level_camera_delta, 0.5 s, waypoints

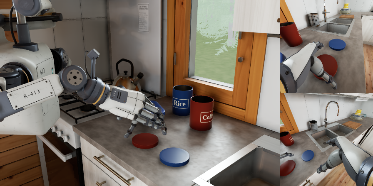R -7 297 679, 27 80 54, 95 -13 -28, 96, tips 15 -12 123, 21 103 125, 4 106 126, -12 107 122, -28 104 103. L 12 500 950, 6 81 -58, -99 13 8, 96, tips 15 31 112, 21 -122 114, 4 -123 115, -13 -122 112, -28 -117 92. Camera 534, -1 32 95, 100 2 0

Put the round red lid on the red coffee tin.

Rt500500500i500503499m500500500r500500500l500501500 L500509500500500500500t500490505i500506503m500505503r500502502l500501501
